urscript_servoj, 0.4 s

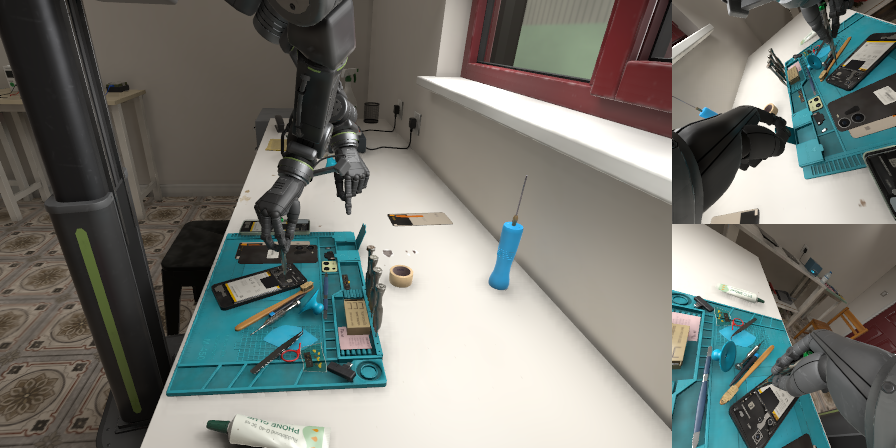R joints 62 37 -130 95 -105 77 35, 259 -292 847, 0 -12 -99, -78 -62 8, 0, tips 12 33 104, 20 44 105, 4 47 105, -9 36 47, -18 35 43. L joints 59 -2 -120 53 113 -18 -44, 421 -119 842, -6 0 -100, -13 99 1, 0, tips 28 -65 79, 24 -89 104, 5 -33 54, -8 -32 49, -18 -31 46. Torso joints 924. Base. Camera 189 -866 1180, 24 86 -45, 96 -26 2
servoj([1.0873, 0.6407, -2.2737, 1.6542, -1.8291, 1.3373, 0.6025]) # right
rq_move(255) # right
set_thumb([0.012, 0.033, 0.104]) # right
set_index([0.020, 0.044, 0.105]) # right
set_middle([0.004, 0.047, 0.105]) # right
set_ring([-0.009, 0.036, 0.047]) # right
set_little([-0.018, 0.035, 0.043]) # right
servoj([1.0220, -0.0391, -2.0981, 0.9302, 1.9748, -0.3171, -0.7709]) # left
rq_move(255) # left
set_thumb([0.028, -0.065, 0.079]) # left
set_index([0.024, -0.089, 0.104]) # left
set_middle([0.005, -0.033, 0.054]) # left
set_ring([-0.008, -0.032, 0.049]) # left
set_little([-0.018, -0.031, 0.046]) # left
set_torso([0.924])
set_base([0.000, 0.000, 0.0000])

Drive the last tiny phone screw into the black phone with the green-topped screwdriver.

servoj([1.0788, 0.6443, -2.2575, 1.6094, -1.7718, 1.3283, 0.4971]) # right
set_thumb([0.012, 0.039, 0.102]) # right
set_index([0.019, 0.042, 0.104]) # right
set_middle([0.004, 0.040, 0.101]) # right
set_index([0.024, -0.092, 0.102]) # left
set_base([0.000, 0.000, -0.0002])
